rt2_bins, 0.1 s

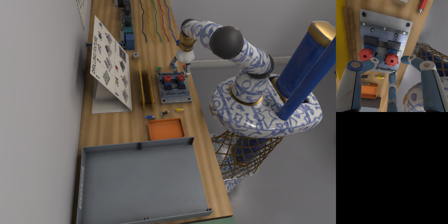R 329 -180 111, 0 0 -100, -94 34 0, 46, tips 0 -31 146, 27 16 147, -27 16 146. Base. Camera 607 651 910, -16 -59 -79, -98 17 7

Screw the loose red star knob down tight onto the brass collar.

0 128 128 139 128 128 131 172 128 128 128 128 128 128 128 128 128 128 128 128
